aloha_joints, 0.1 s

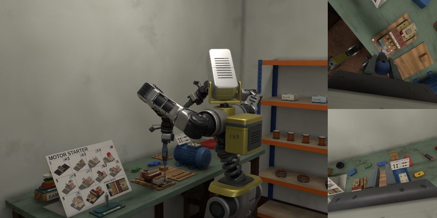R joints 123 73 -98 125 -110 72 55, 484 -291 420, 79 0 -62, 0 -100 0, 17. L joints 118 6 -126 100 -69 60 122, 408 16 193, 8 7 -99, 67 -74 0, 32. Torso joints 469. Base. Camera -831 1449 717, 65 -75 -14, -76 -65 0
[2.061, 0.102, -2.196, 1.744, -1.206, 1.041, 2.135, 0.29, 2.141, 1.283, -1.715, 2.179, -1.928, 1.253, 0.965, 0.15, 0.469, 0.000, 0.000, 0.000]

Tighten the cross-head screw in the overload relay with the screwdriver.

[2.041, 0.103, -2.197, 1.740, -1.227, 1.037, 2.076, 0.21, 2.140, 1.282, -1.715, 2.179, -1.928, 1.253, 0.966, 0.15, 0.469, 0.000, 0.000, 0.000]
